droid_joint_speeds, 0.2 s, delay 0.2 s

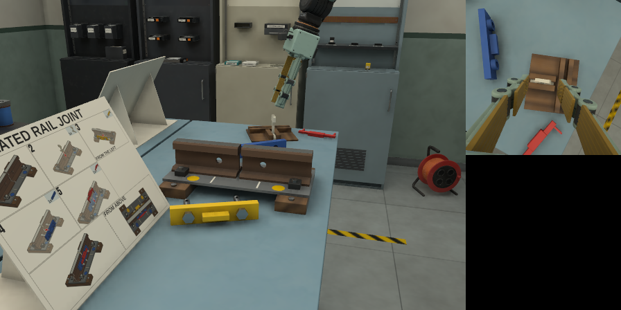R joints 35 49 88 28 36 -78, 854 -454 148, 31 12 -94, 37 -93 0, 58. Torso joints 157. Camera 631 1007 470, 24 -91 -34, -97 -26 0

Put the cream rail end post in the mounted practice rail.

[-0.03, 0.12, -0.04, 0.05, -0.08, -0.03, 0.67, 0.000]
